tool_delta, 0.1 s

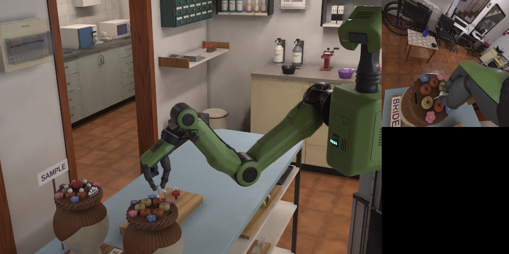R -115 609 1214, 3 100 5, -92 5 -39, 3, tips 17 33 124, 16 56 126, 6 45 62, -10 43 56. Base. Camera 1734, -1 33 94, 100 3 0

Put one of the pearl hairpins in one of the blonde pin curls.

R500500502500500500497t501511497i502488496r500500500 B500500500
